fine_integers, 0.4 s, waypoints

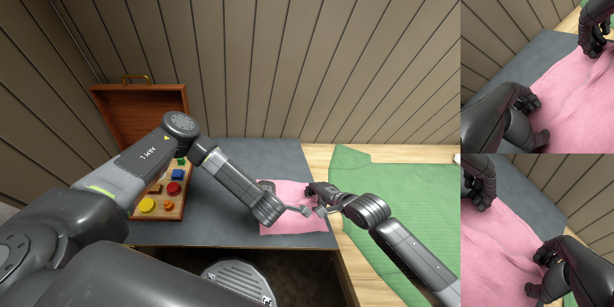R 430 -188 837, 5 4 -100, 90 42 6, 42, tips 15 19 125, 21 76 126, 4 76 125, -13 77 122, -27 79 109. L 381 -19 837, 7 -1 -100, -99 -12 -7, 43, tips 15 -18 124, 21 -76 126, 4 -77 125, -13 -77 122, -28 -79 109. Base. Head 18 48. Camera 70 23 1432, 63 21 -75, 31 -95 0
43007,-18801,83716,16695,26312,929,4219,1500,1899,12455,2121,7643,12567,423,7594,12531,-1269,7691,12181,-2747,7874,10909,38134,-1950,83660,-23268,20544,-911,4288,1478,-1840,12397,2112,-7601,12564,405,-7654,12512,-1271,-7676,12206,-2750,-7864,10938,0,0,0,3158,8390

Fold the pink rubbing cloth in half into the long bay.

43484,-18624,83527,16664,26289,994,3747,1343,2529,12367,2119,7666,12513,430,7570,12502,-1266,7711,12184,-2727,7908,10876,38750,-1677,83516,-23205,20636,-894,4372,1361,-1644,12501,2052,-7631,12570,409,-7617,12530,-1266,-7619,12201,-2747,-7846,10932,-12,-13,-9,3160,8388
